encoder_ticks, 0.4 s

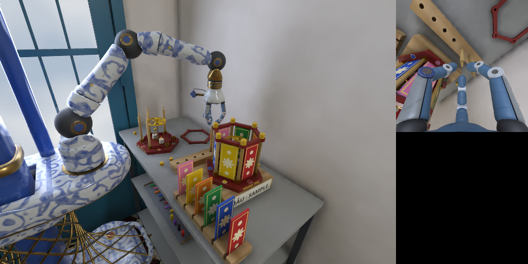R joints -9 38 -42 76 25 75 -47, 568 -149 200, 0 0 -100, 97 24 0, 23, tips 0 -19 146, 17 10 146, -17 10 147. Torso joints 479. Base. Camera 55 -745 542, 52 72 -46, 81 -58 2
1948,2485,1576,2916,2337,2899,1511,23,0,-19,146,17,10,146,-17,10,147,479,0,0,2048

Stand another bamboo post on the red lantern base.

1937,2507,1568,2956,2364,2849,1491,23,0,-20,146,16,10,146,-17,10,147,478,0,0,2048
